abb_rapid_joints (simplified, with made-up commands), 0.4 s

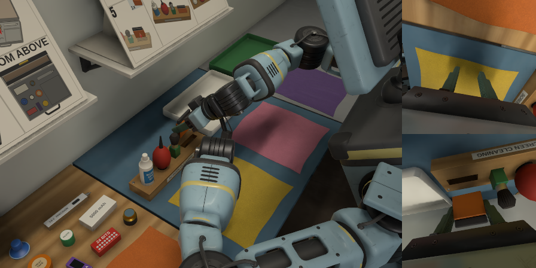R joints 130 1 -99 82 -128 75 86, 642 75 872, 70 4 -71, -6 100 -1, 63. L joints 125 61 -93 127 89 -88 -24, 423 257 811, 0 -1 -100, 100 -1 0, 43. Torso joints 296. Base. Camera 152 754 1574, 40 -63 -66, -83 -55 3
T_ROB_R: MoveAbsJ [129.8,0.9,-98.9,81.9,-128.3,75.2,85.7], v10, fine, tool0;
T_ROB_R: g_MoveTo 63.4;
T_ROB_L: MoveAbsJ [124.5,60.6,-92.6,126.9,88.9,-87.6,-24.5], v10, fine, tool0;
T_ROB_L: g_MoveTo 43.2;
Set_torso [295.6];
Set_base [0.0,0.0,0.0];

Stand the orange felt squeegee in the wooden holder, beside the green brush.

T_ROB_R: MoveAbsJ [128.2,-0.7,-100.1,83.3,-130.0,79.1,91.8], v80, fine, tool0;
T_ROB_R: g_MoveTo 57.5;
T_ROB_L: MoveAbsJ [124.5,60.6,-92.6,127.0,88.8,-87.6,-24.4], v10, fine, tool0;
Set_base [0.0,-0.1,0.0];
